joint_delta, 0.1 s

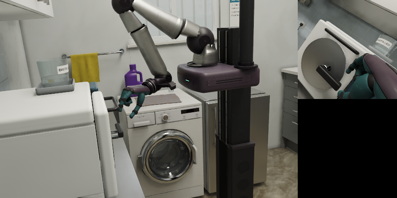R joints 4 60 -4 143 -33 -97 -8, 414 92 240, 55 31 -78, 70 34 63, 29, tips 15 17 124, 15 77 125, 6 44 75, -10 40 66, -22 39 60. Torso joints 973. Camera 539 1111 564, -20 -94 -26, -97 23 -7

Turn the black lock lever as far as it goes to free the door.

R510565506472479419435501t500499500i501500500m500500500r500500499l500500500
